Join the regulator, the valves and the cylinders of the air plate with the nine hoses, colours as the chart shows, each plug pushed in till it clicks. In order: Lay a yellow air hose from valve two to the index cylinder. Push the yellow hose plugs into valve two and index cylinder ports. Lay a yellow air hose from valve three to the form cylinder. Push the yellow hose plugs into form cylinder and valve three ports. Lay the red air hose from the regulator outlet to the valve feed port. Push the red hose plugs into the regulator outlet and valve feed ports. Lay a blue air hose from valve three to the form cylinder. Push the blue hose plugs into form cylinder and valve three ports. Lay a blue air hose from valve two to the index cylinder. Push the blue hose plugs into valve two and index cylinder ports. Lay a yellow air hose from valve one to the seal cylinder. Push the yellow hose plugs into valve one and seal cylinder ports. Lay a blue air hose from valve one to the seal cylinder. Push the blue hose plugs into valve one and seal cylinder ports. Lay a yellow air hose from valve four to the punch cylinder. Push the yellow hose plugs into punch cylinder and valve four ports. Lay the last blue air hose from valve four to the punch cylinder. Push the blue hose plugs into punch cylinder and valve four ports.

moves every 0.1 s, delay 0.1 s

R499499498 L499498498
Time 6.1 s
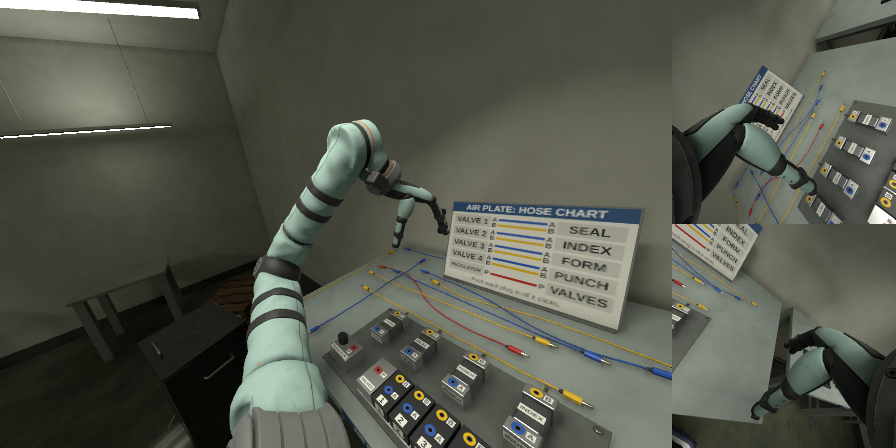C516 R556545252499600500597501524081t513490603i518589604m503590605e560501176 L533541347500600500403500476081t513510603i518411604m503410605e460550352 E576513

R500503499 L500502499
R504513500500500501500e505512502 L501510499e504512501
R509526501499500503500e512525503 L501518499500500501500e508523502
R513534502499500504500e517534505 L502523500e509528503
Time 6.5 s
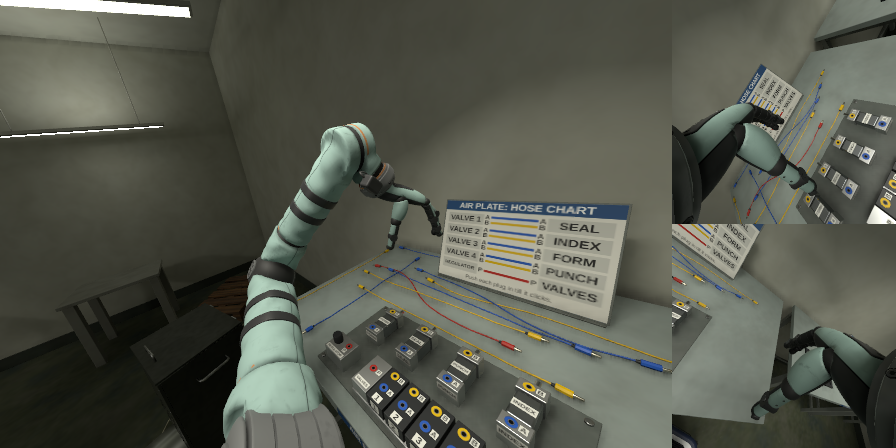C516 R556547253498600499597502525081t513490603i518589604m503590605e561500177 L529542347500600500403500474081t513510603i518411604m503410605e456549351 E575513

R513533503499500504500e517533505 L502520500e506527502
R499499498500500500500e500502501 L499498498e502502500
R492482496e493486499 Le498489499
Re496488500
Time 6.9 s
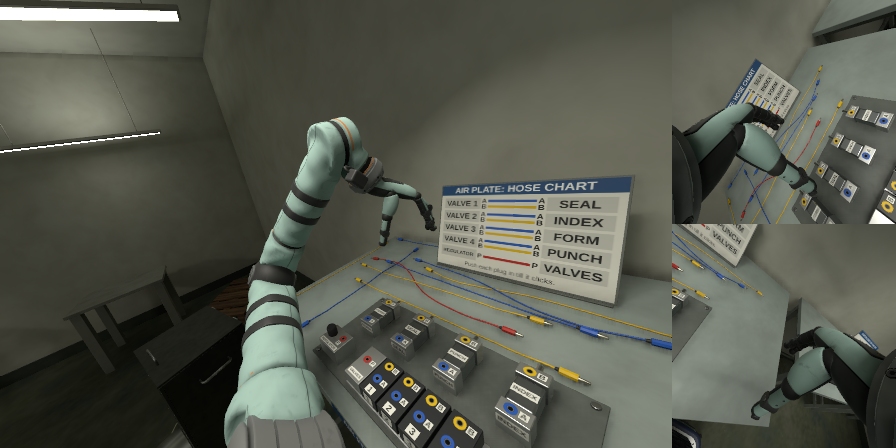C515 R554548251494600498597506523081t513490603i518589604m503590605e558504175 L526540345499600500403499476081t513510603i518411604m503410605e455551351 E576511

hold
hold
hold
hold
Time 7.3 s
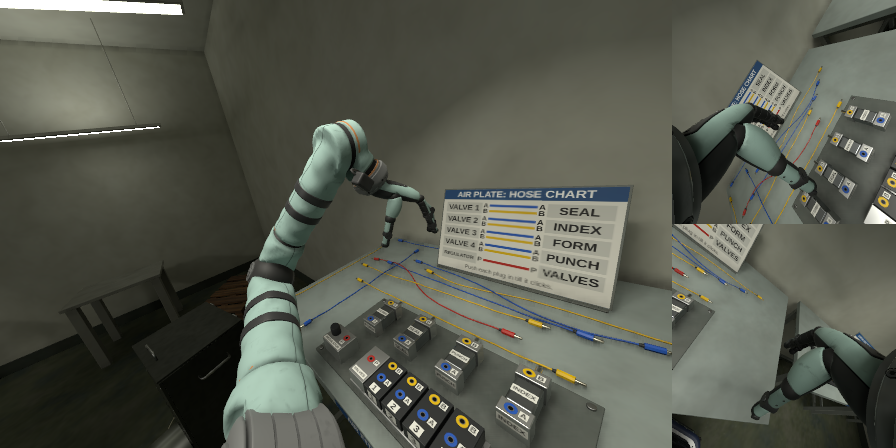C516 R555549253496600498596505526081t513490603i518589604m503590605e562502177 L526542347499600500404499474081t513510603i518411604m503410605e455550351 E575513

hold
hold
hold
hold
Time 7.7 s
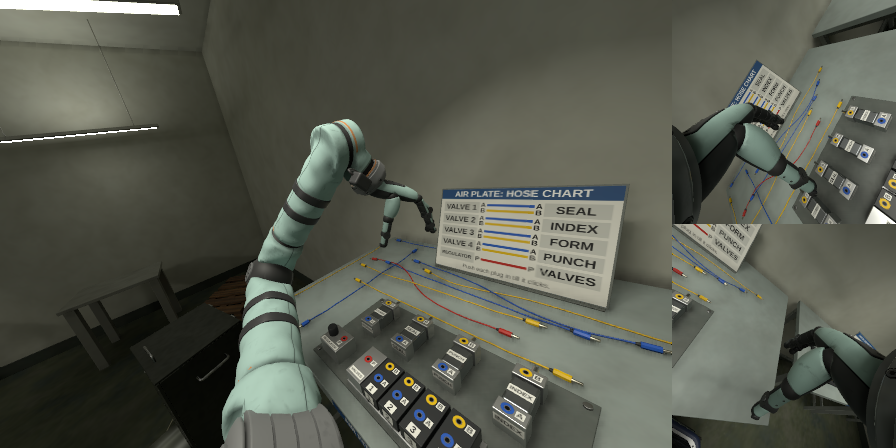C516 R554548253495600498596505526081t513490603i518589604m503590605e562502177 L526542346499600500404499473081t513510603i518411604m503410605e454550351 E575513

hold
hold
hold
hold
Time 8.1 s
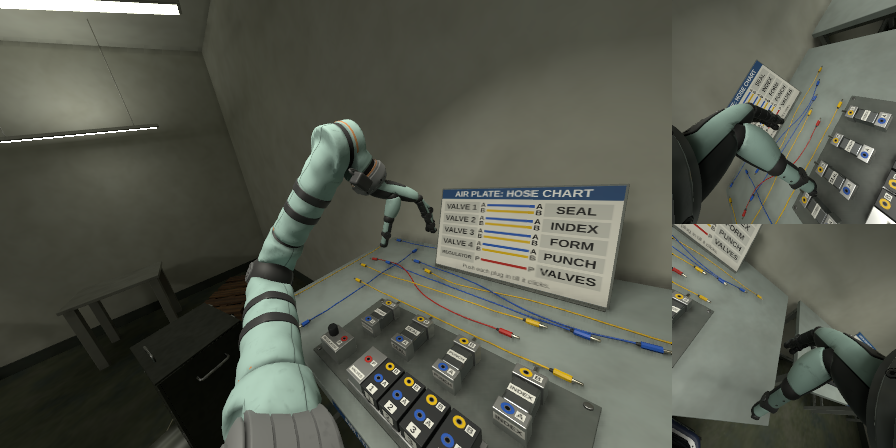C516 R555549253495600498596505526081t513490603i518589604m503590605e561502177 L526542346499600500404499473081t513510603i518411604m503410605e454550351 E575513

hold
Lm500501500
Li498500500m500516499
Li496500500m500537488
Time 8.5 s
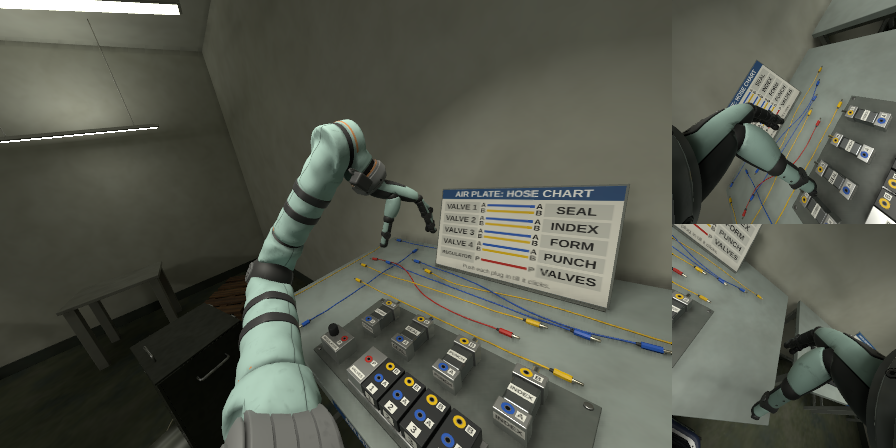C516 R555549253495600498596505526081t513490603i518589604m503590605e562502177 L526542346499600500404499473081t513510603i518411604m503412605e454550351 E575513

Li496500500m501546468
Li497500500m502535463
Lm501515474
hold
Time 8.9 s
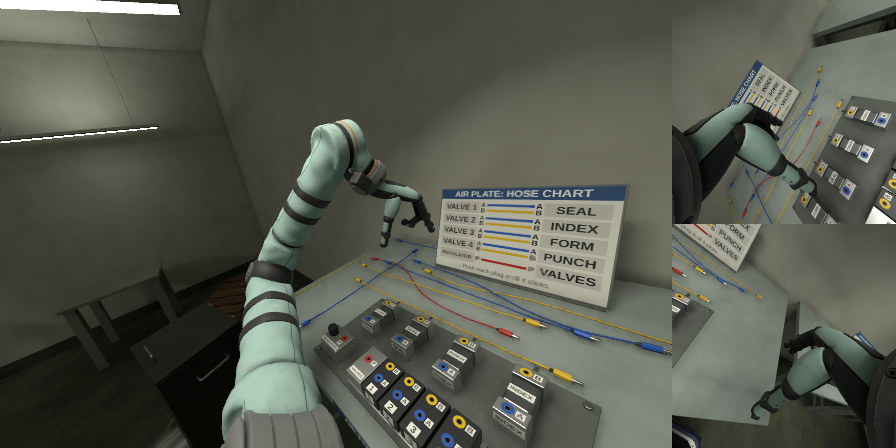C516 R555549253495600498596505526081t513490603i518589604m503590605e562502177 L526542346499600500404499473061t513510603i513411604m505462572e454550351 E575513

Lm500501495
Lm500500496
Rm500498500
Ri498500500m500484499
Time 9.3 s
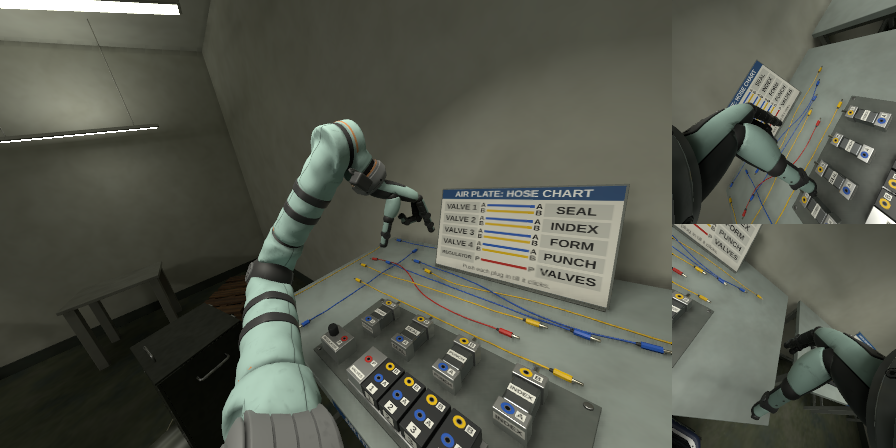C516 R555549253495600498596505526081t513490603i518589604m503590605e562502177 L526542346499600500404499473061t513511603i513411604m505463563e454550351 E575513

Ri496500500m500463488
Ri496500500m501454468
Ri497500500m502466463
hold
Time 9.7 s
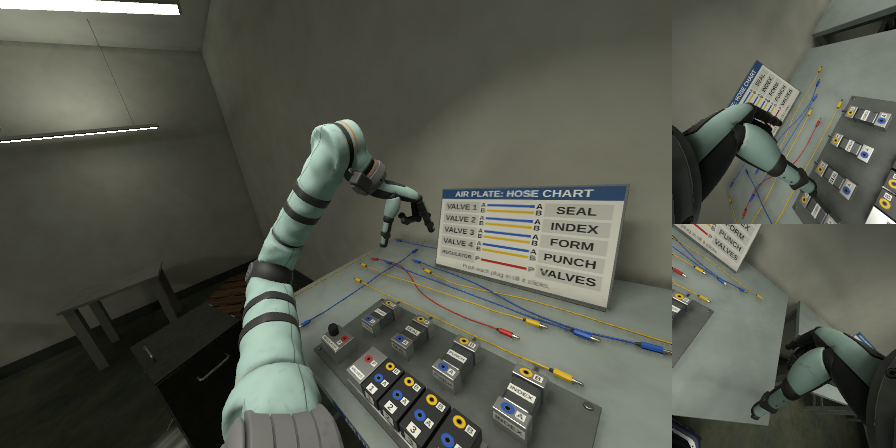C516 R555549253495600498596505526064t513490603i514589604m504544584e562502177 L526542346499600500404499473061t513511603i513411604m505463563e454550351 E575513

hold
Rm500499494
hold
Rm500500497 L500499499
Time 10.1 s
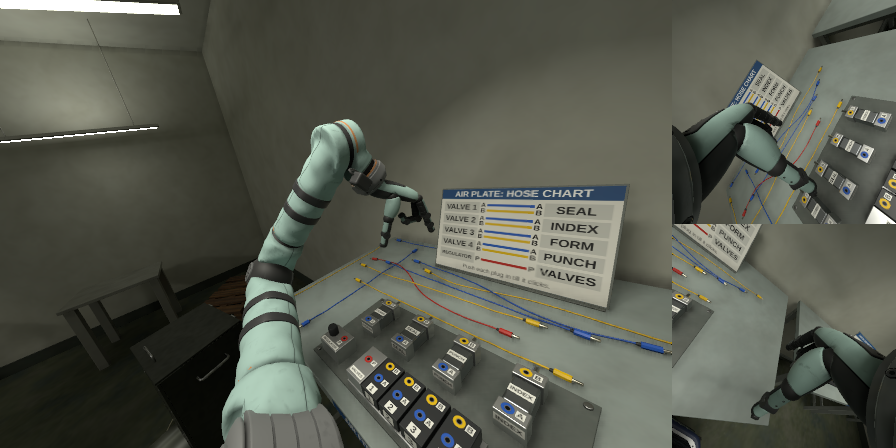C516 R555549253495600498596505526061t513489603i513589604m505537564e562502177 L526542346499600500404499473061t513511603i513411604m505463563e454550351 E575513

L502500499
L507502499499500500500
L512505500498501501500e508500502
L516508501498501502500e512501503
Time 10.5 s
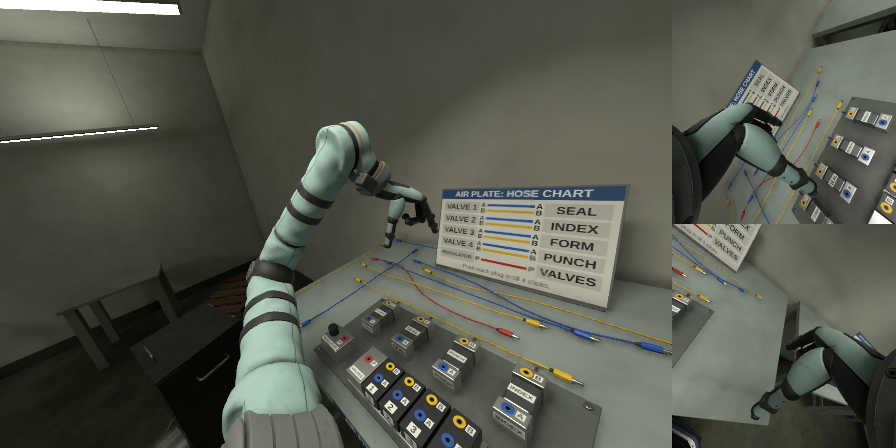C516 R555549253495600498597505526061t513489603i513589604m505537562e562502177 L528543347498600499404498474061t513511603i513411604m505463563e455550351 E575513

L521510501e511498502
L524512503499501501500e512497502
L526514504499501502500e515496502
L528515506500500502500e515496502
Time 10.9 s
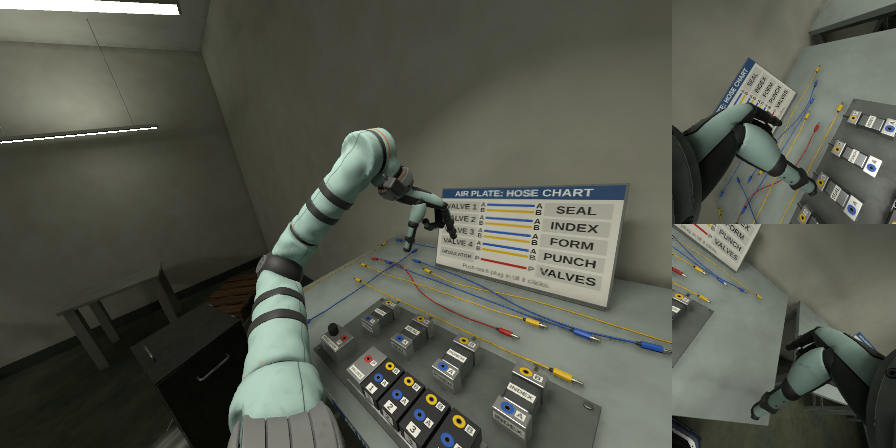C516 R554548253495600498597505526061t513489603i513589604m505537562e561502177 L538548348495600496403494475061t513511603i513411604m505463563e459549352 E575513

L528517509502499501500e514495501
L527518512503498501500e513492500
L525518516505498501500e512493500
L521517521506497500500e510491499
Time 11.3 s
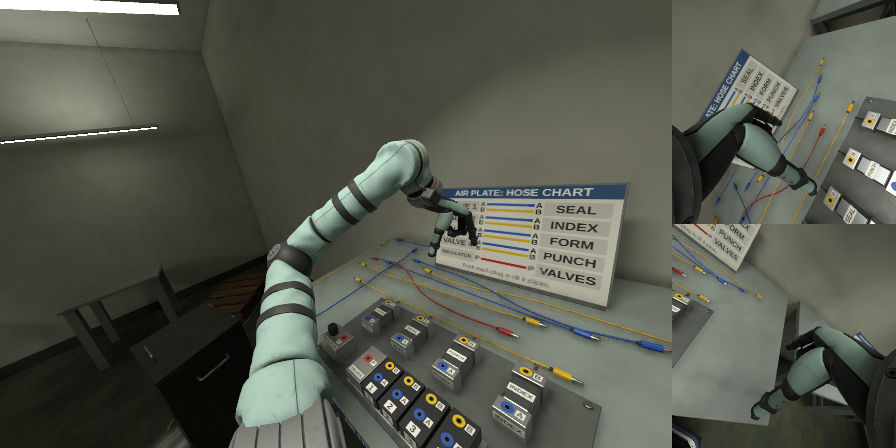C516 R554548253495600498597505526061t513489603i513589604m505537562e561502177 L550557353491600499404491473061t513511603i513411604m505463563e466546352 E575513

L517517525507496500500e508492499
L512515529508496500500e506491498
L507513532509496500500e503489497
L502512533510496500500e501492498
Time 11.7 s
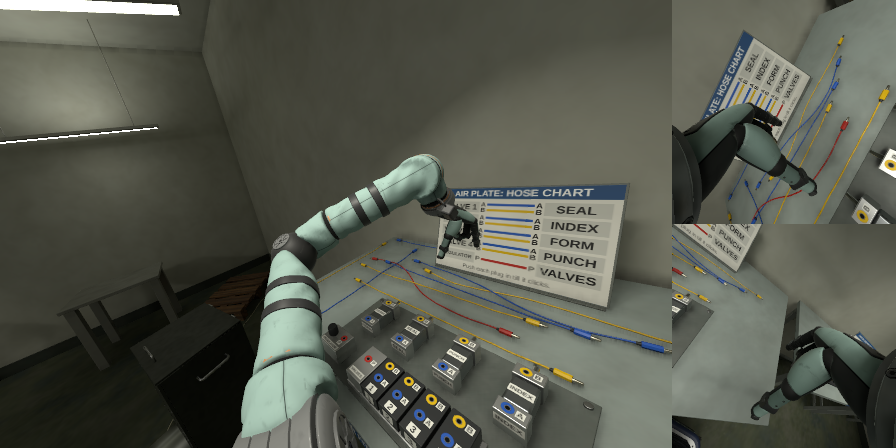C516 R554548253495600498597505526061t513489603i513589604m505537562e561502177 L557564366490599508406493468061t513511603i513411604m505463563e469541351 E575513

L498509534510496500500e499493498
L494508533509496500500
L491506530508496500500
L490505527507496500500
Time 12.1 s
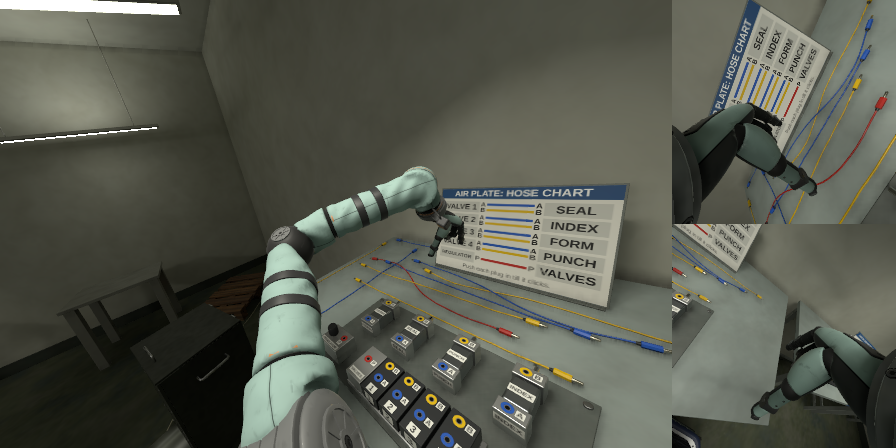C516 R554548253495600498596505526061t513489603i513589604m505537562e561502177 L556569381488597520408497461061t513511603i513411604m505463563e469538350 E575513

L490503522506497500500
L492502516505498501500e499502501
L494500509e500506503
L497499503502500500500
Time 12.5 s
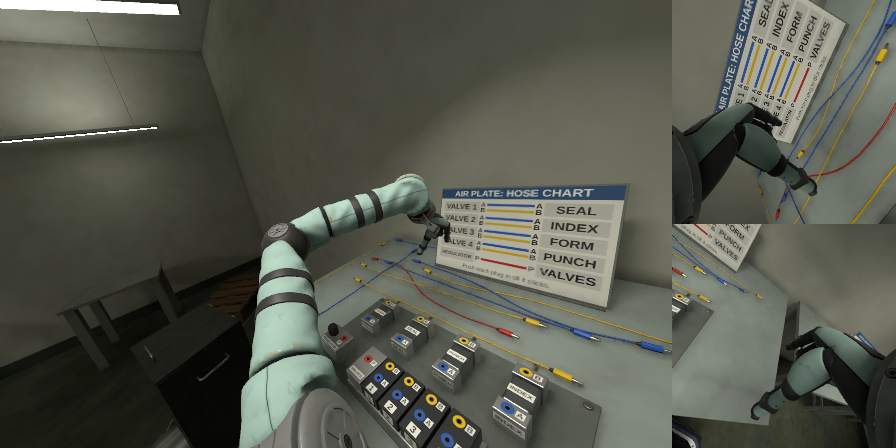C516 R554548253495600498596505526061t513489603i513589604m505537562e561502177 L553571391487595527410499457061t513511603i513411604m505463563e467536349 E575513

hold
L499498499
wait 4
L498497497
L498496497
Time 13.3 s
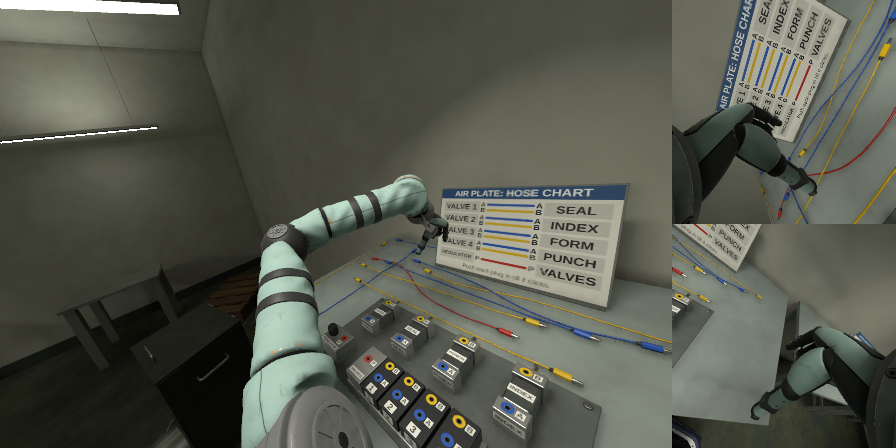C516 R554548253495600498596505526061t513489603i513589604m505537562e561502177 L552571392487595529410500457061t513511603i513411604m505463563e466536349 E575513

hold
hold
hold
R499499499
R498500500502501502500
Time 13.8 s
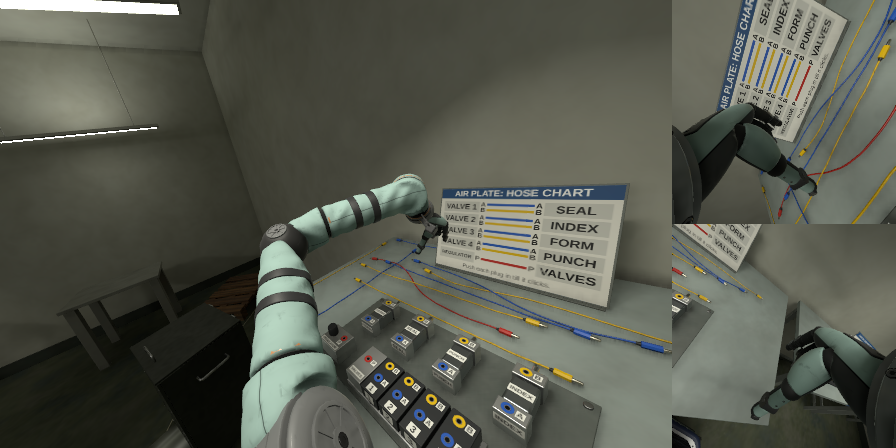C516 R554548253495600498596505526061t513489603i513589604m505537562e561502177 L552571391487595529410500457061t513511603i513411604m505463563e466536349 E575513

R497501501504502504500e502502499
R495503502505504507500e502502498
R493503503508506511500e505504497
R491504505510508515500e507506496
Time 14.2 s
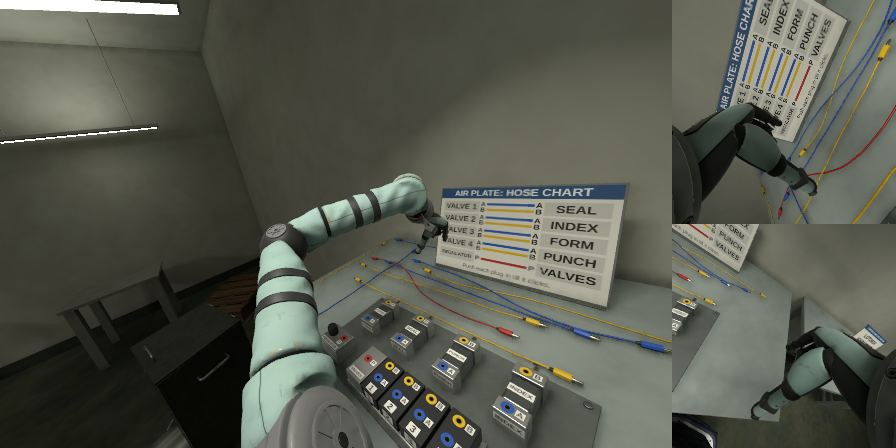C516 R552550254487599505597512522061t513489603i513589604m505537562e562503177 L552571391487595528410500457061t513511603i513411604m505463563e466536349 E575513

R488504507512511518500e507506496
R486503509513514522500e508508495
R484500511514516527500e509509493
R482497512515520531500e510510492
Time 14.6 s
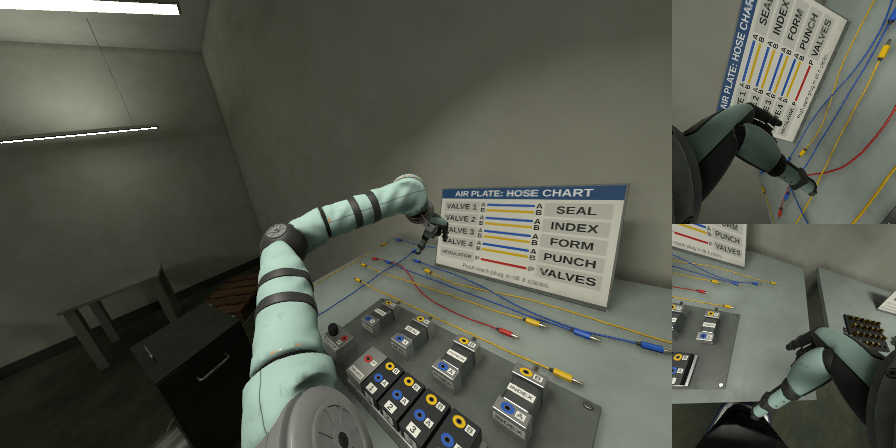C516 R546551259461588527592538509061t513489603i513589604m505537562e565505174 L552571391487595528410500457061t513511603i513411604m505463563e466536349 E575513

R482492513515524536500e511511491
R483486514514527541500e511512489
R485481515513531546500e511513488
R491475515511535552500e512515487
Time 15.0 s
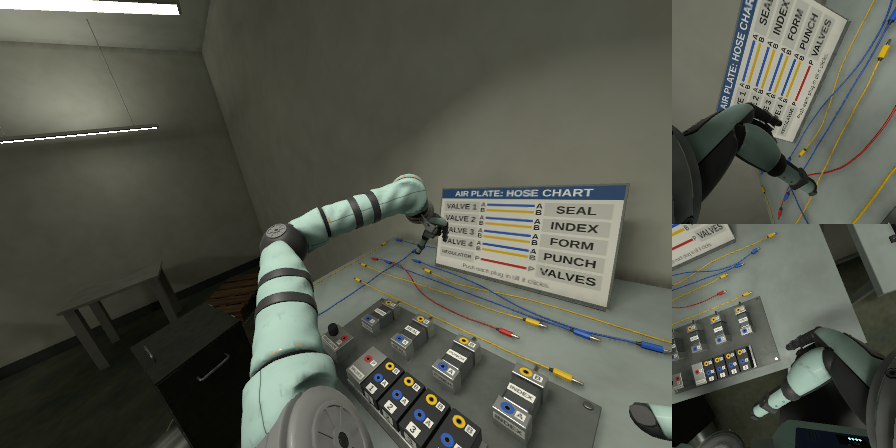C516 R538546267439549563557582492061t513489603i513589604m505537562e569509170 L552571391487595528410500457061t513511603i513411604m505463563e466535349 E575513

R499469515508537557500e512516487
R509465514505538562500e511516487
R519464512503538567500e511517486
R531464509501538572500e511519486
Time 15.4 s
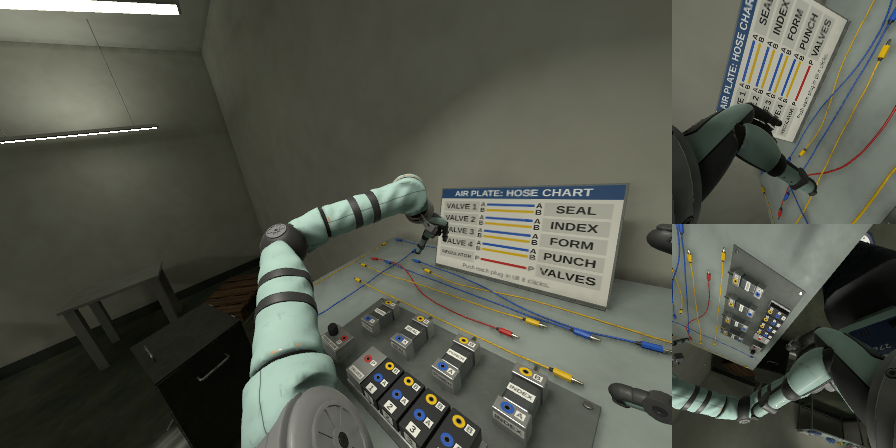C516 R540531275468495595467594493061t513489603i513589604m505537562e573515164 L552571391487595528410500457061t513511603i513411604m505463563e466536349 E575513

R543468505500537577500e510519484
R553474501500535580500e509519484
R563481496501534583500
R570491491504533585500
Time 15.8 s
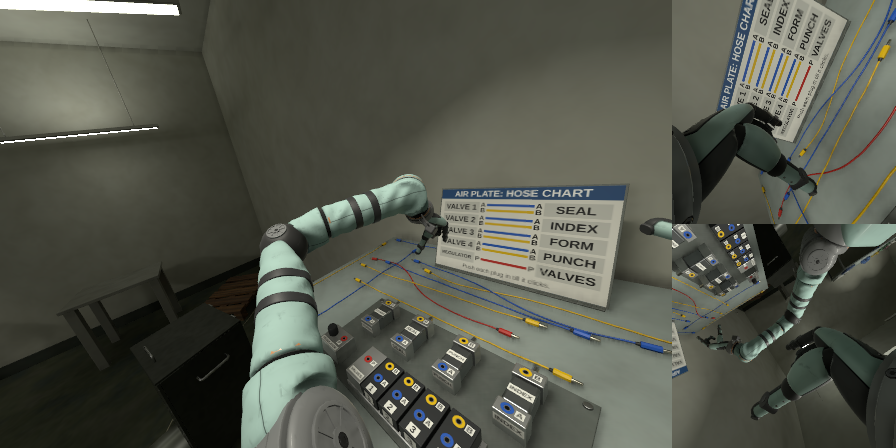C516 R563519278533498594406507533061t513489603i513589604m505537562e576522157 L552571391487595529410500457061t513511603i513411604m505463563e466536349 E575513

R576500488508533584500e509522491
R577508488512535576500e509521497
R570515490512535563500e511522510
R560520495509534548500e512522520
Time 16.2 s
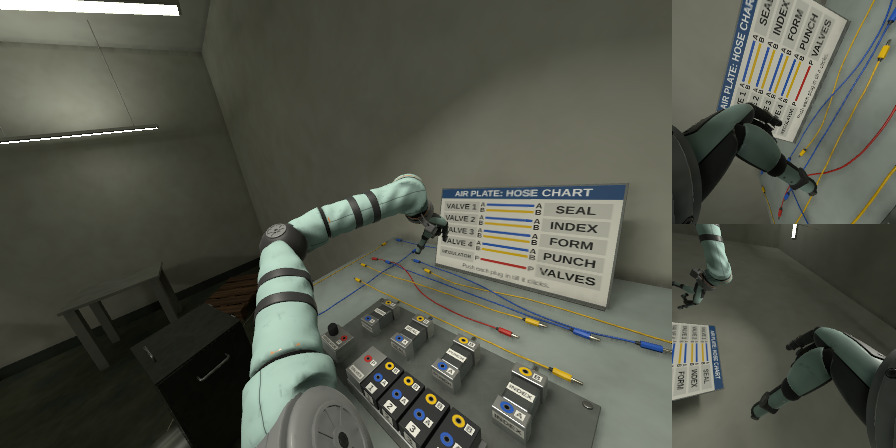C516 R596522273551544574482421559061t513489603i513589604m505537562e579529153 L552571391487595529410500457061t513511603i513411604m505463563e466535349 E575513

R547523500504532535500e512523530
R534527504497529525500e511525538
R524530506490525519500e508525542
R514534506486520517500e504523542
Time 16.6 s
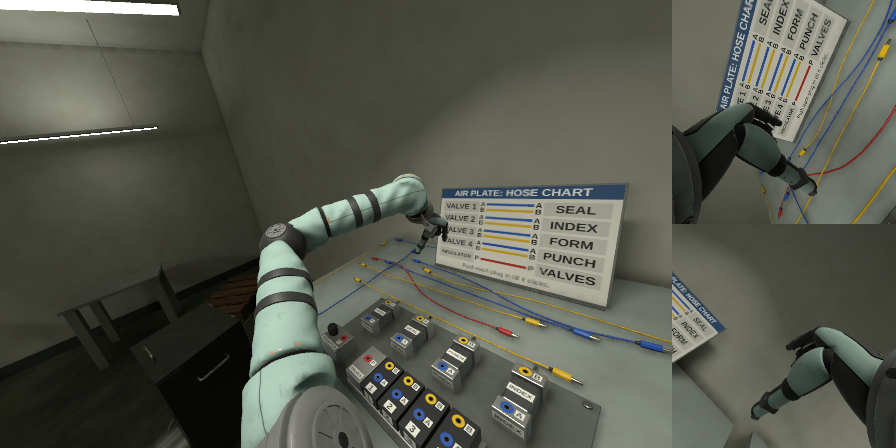C516 R615534273551569551547428550061t513489603i513589604m505537562e584539164 L552571391487595529410500457061t513511603i513411604m505463563e466535349 E575513

R506536504483515516500e501524542
R498536503481511514500e499525540
R493536501480507514500e496524538
R490534500480504513500e494521533
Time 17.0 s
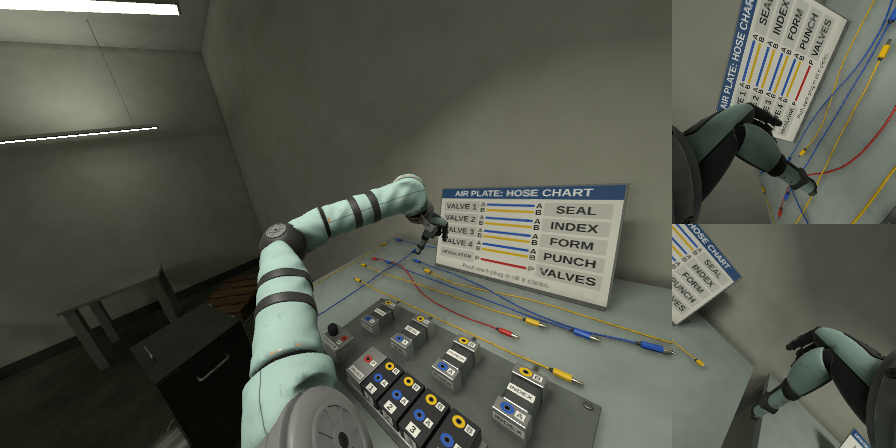C516 R617551274540590520572456553061t513489603i513589604m505537562e585549181 L552571391487595529410500457061t513511603i513411604m505463563e466535349 E575513

R487530499482502512500e493518529
R486526498484500511500e493517525
R488521498485499509500e492514522
R489517498487498507500e492512518
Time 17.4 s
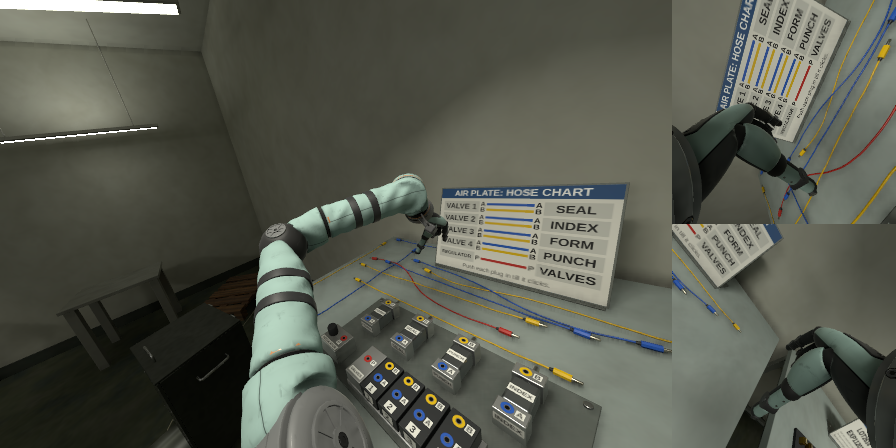C516 R612565273523597495579485560061t513489603i513589604m505537562e582558193 L552571391487595529410500457061t513511603i513411604m505463563e466535348 E575513

R490513498491498506500e494509513
R493509497494498504500e496506509
R495505498496499502500e497504507
R497500498498500501500
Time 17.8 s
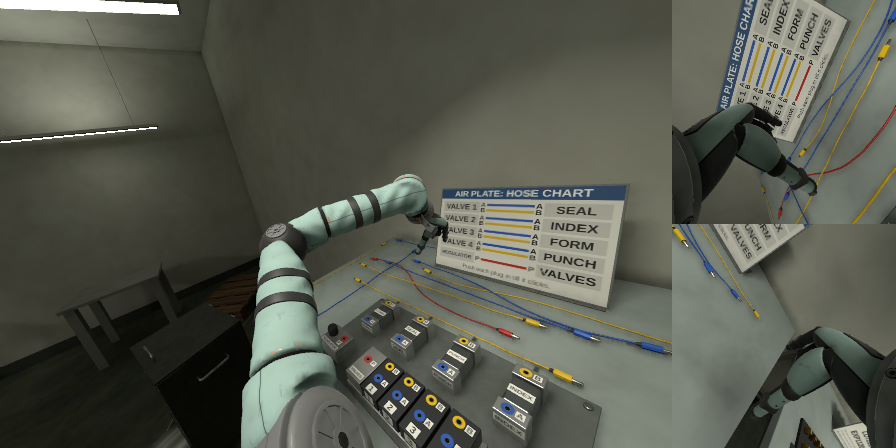C516 R608571272515597483577499564061t513489603i513589604m505537562e580562198 L552571391487595529410500457061t513511603i513411604m505463563e466535349 E575513

hold
hold
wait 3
R499498498
R498497497
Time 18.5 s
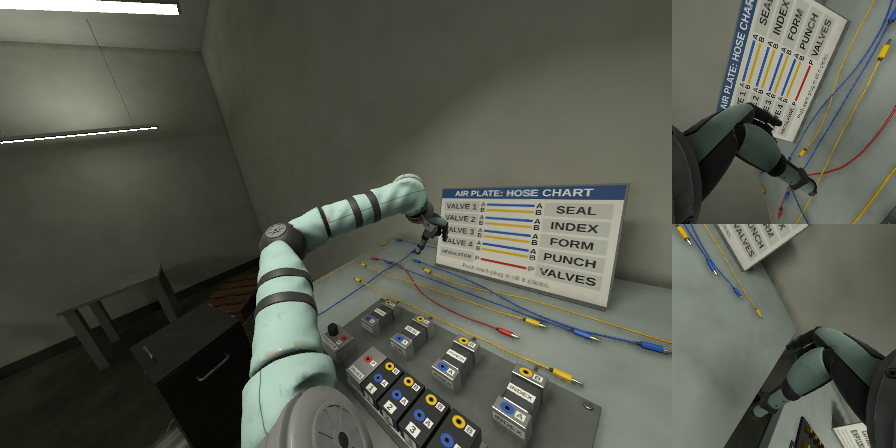C516 R608571272515597482577500563061t513489603i513589604m505537562e580562199 L552571391487595529410500457061t513511603i513411604m505463563e466535349 E575513

hold
hold
hold
B499503502
B498513509
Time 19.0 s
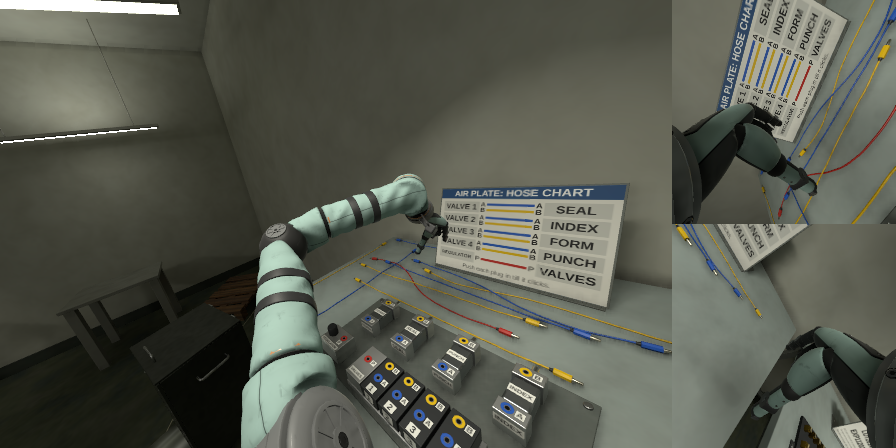C516 R608571272515597482577500563061t513489603i513589604m505537562e580562199 L552571391487595529410500457061t513511603i513411604m505463563e466535349 E575513

B496528519
B493542529
B491551535
B490555537
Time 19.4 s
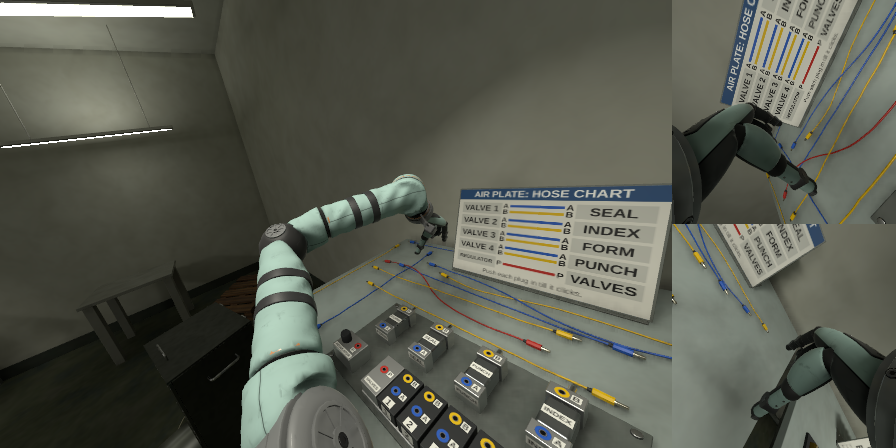C516 R607571273514597482577500563061t513489603i513589604m505537562e578562202 L552570392486595529409500458061t513511603i513411604m505463563e464535351 E575513

B490553536
B492545531
B494533523
B497518513
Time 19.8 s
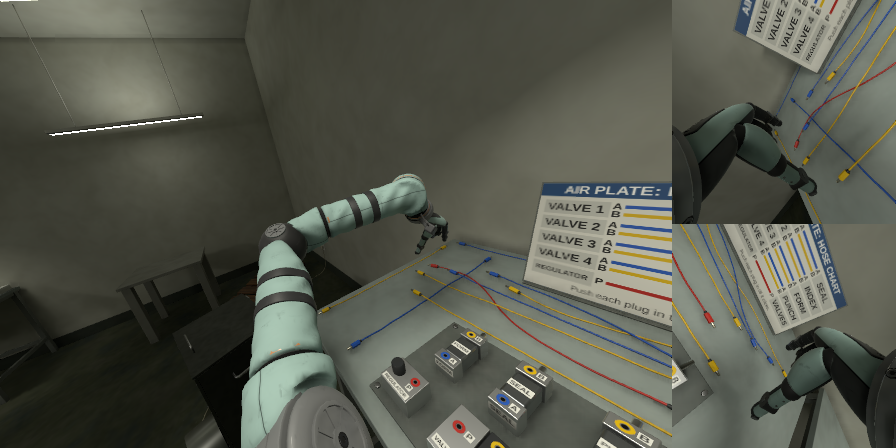C516 R608571271515597481577500563061t513489603i513589604m505537562e581562197 L552571391487595528410500457061t513511603i513411604m505463563e466535346 E575513

hold
hold
hold
hold
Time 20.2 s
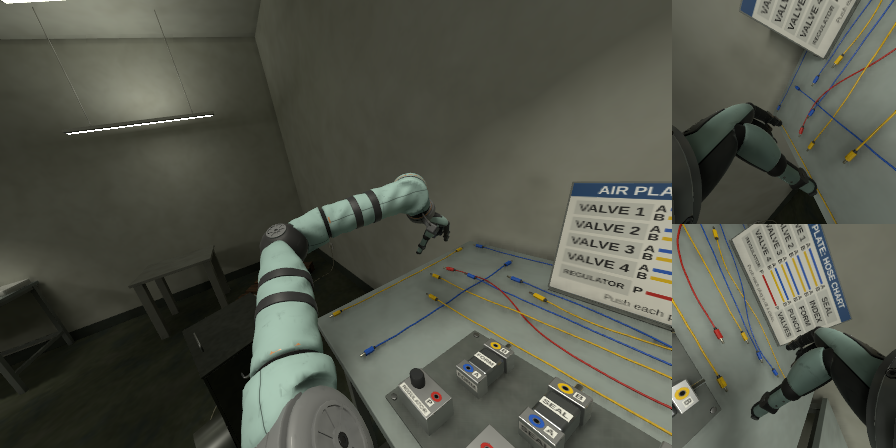C516 R608571271515597482577500563061t513489603i513589604m505537562e580562198 L552570390487595529410500457061t513511603i513411604m505463563e466536348 E575513

hold
hold
hold
hold
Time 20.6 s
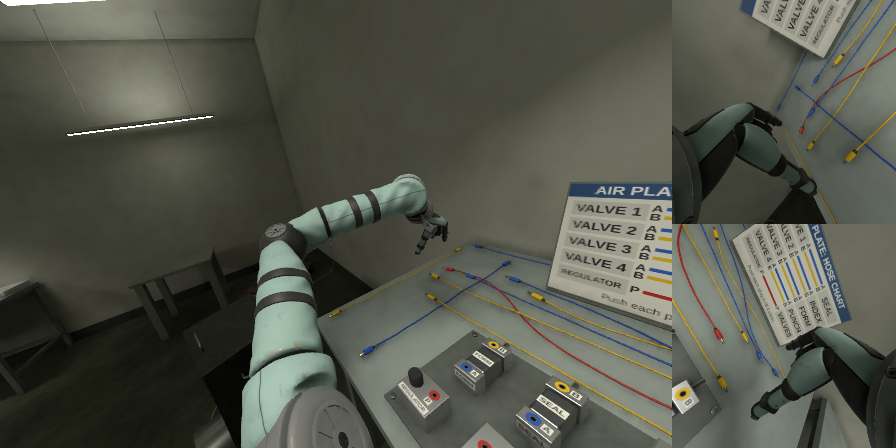C516 R608571272515597482577500563061t513489603i513589604m505537562e580562199 L552571391487595528410500457061t513511603i513411604m505463563e466535348 E575513

hold
hold
R499509498497500497500t500505501i500495501 L497506501503500501500t500495501i500505501
R500521497494500495500t500509500i500490499 L497514502507500503500t500491500i500510499
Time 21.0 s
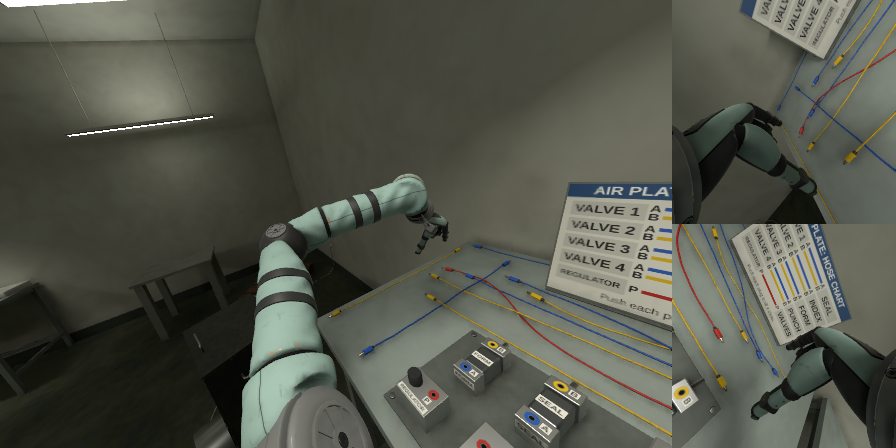C516 R608571272515597482577500563061t513489603i513589604m505537562e580562199 L552571391487595529410500457061t513511603i513411604m505463563e466535349 E575513

R502531495491500492500t500511495i500488493 L496521503511500505500t500489495i500513493
R503539494489500490500t500513489i500487487 L496527503513500506500t500487489i500513487
R503544494488499490500t500512488i500490489 L496530504515500507500t500488488i500510489
R502545494488499491500t500511491i500490494 L496531505515500507500t500489491i500510494
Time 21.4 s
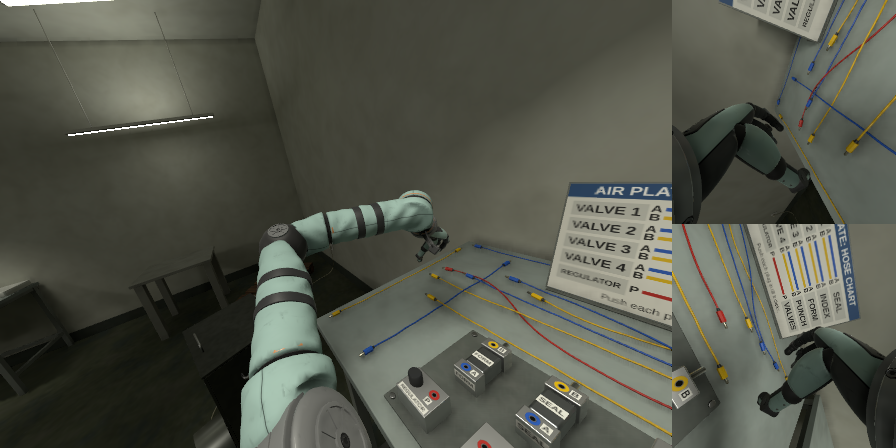C516 R609584270526592469577499563039t513503599i513573598m505537562e580569198 L551580393480589542410500457039t513497599i513428598m505463563e466536349 E575513

R501543495491500493500t501511495i501490498 L495534505515499507500t501489495i501510498
R501538497495500495500t501509498 L495535505515499507500t501491498i501505499
R500530498498500498500t501504500i501495500 L496535503511500505500t501496500i501505500
R499522498t500501500i500496500 L497534501507500503500t500499500i500504500
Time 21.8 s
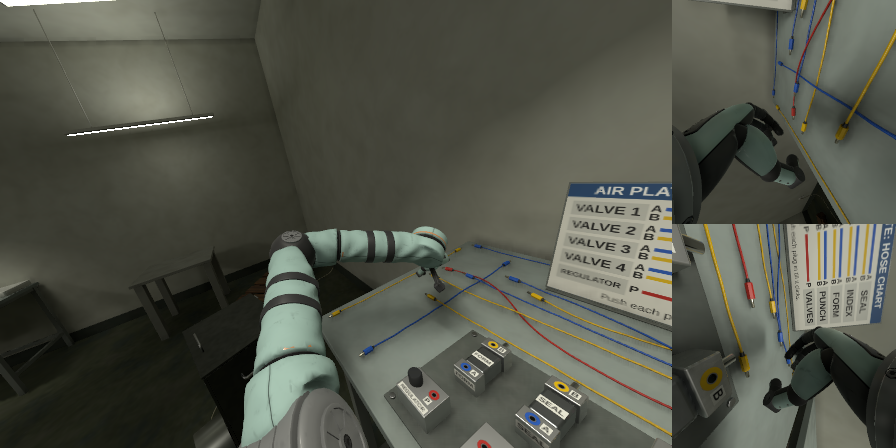C516 R611603268536583458577500564020t514516591i514561592m505537562e578578198 L549595397471574560410500457020t514484591i514439591m505463563e469542351 E575513

R498510498500500500500i500497500 L498529500i500504500
R498502499t500501500 L499520499t500499500
Rt500504500 L499510498t500496500
Rt500502499i500497499 Lt500498499i500503499
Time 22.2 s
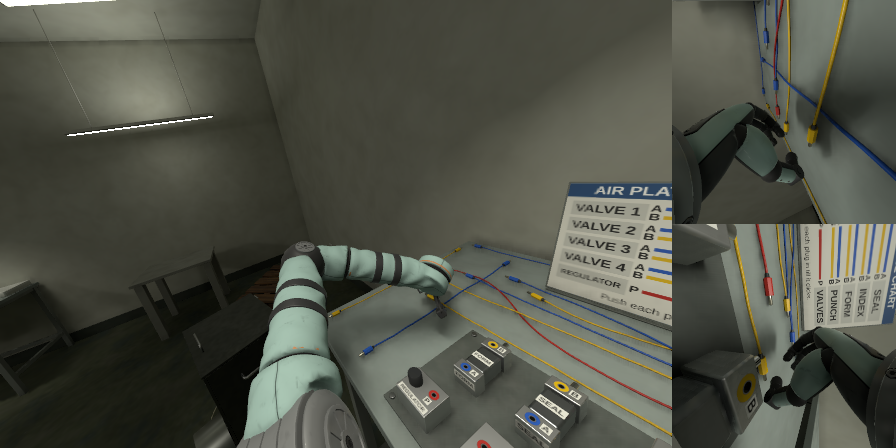C516 R611610268536583457577500564016t514518591i514557592m505536562e577581198 L548608398469570565410500456016t514482591i514443592m505463563e471549353 E575513

Rt500506498i501493497m500500498 L499498499t500493498i501508497m500500498
R500498498t500501500i500499500m500501500 Lt500499500i500501500m501500500
Rt500501501i499503501m500500501 Lt500500501i499497501
Lt500501501m500500501
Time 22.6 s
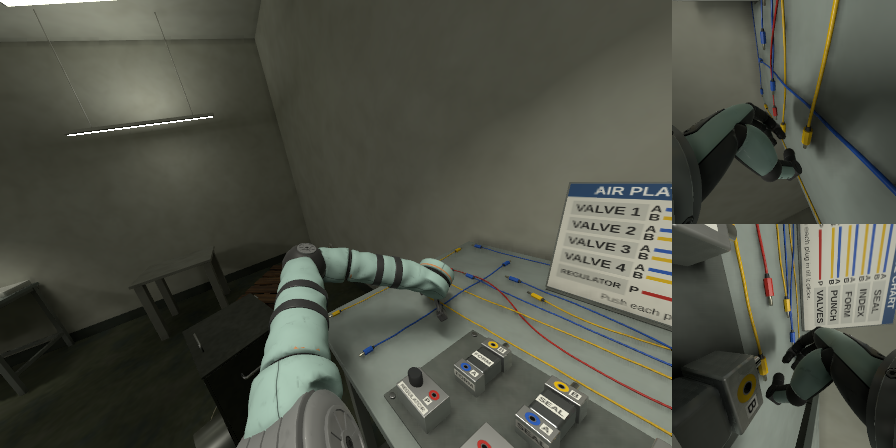C516 R611610268536583457577500564009t514523590i515553590m505537561e577581198 L548609398469570565410500457009t514477590i515447590m505463561e472549354 E575513

hold
hold
E493502
E472509
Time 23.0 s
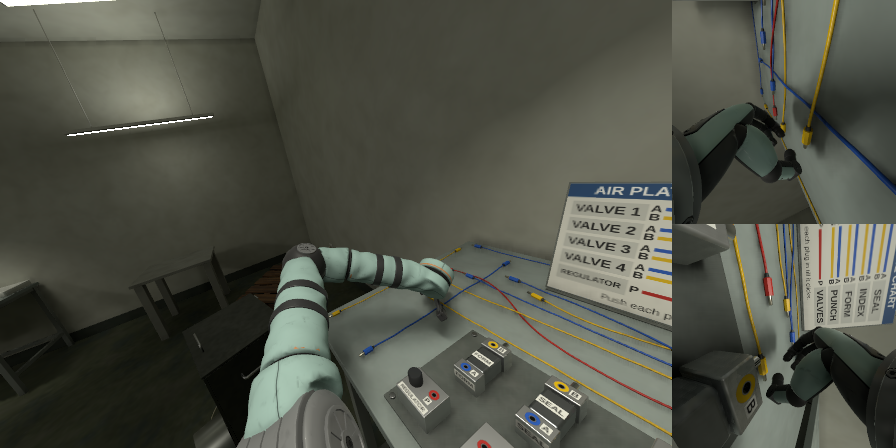C516 R611610268536583457577500564012t514522591i514557592m505536563e578581198 L548609398469570565410500456012t514478591i514443592m505463562e471549353 E575513

E441518
E408528
E380537
E362543
